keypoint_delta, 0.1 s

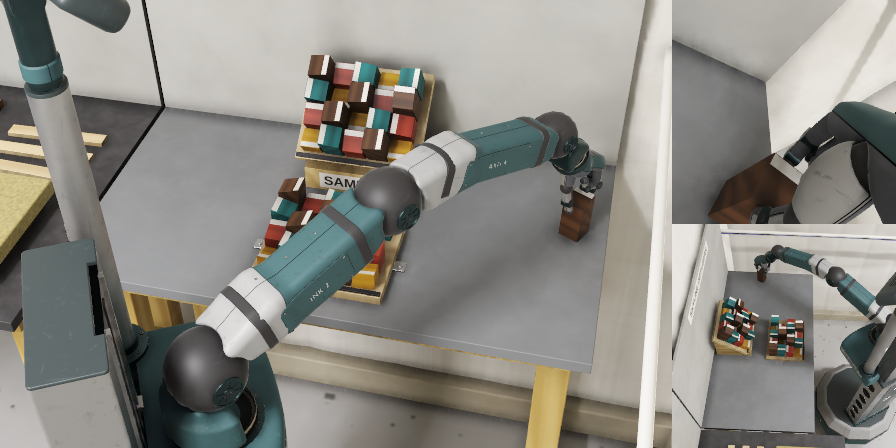R 386 1190 1387, 1 100 -2, 76 1 65, 22, tips 15 20 124, 15 71 125, 7 44 68. Base. Camera 1270, -3 66 75, 100 4 0

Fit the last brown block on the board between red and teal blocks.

R488483499512500509488500489t501516497i502484496m500500497
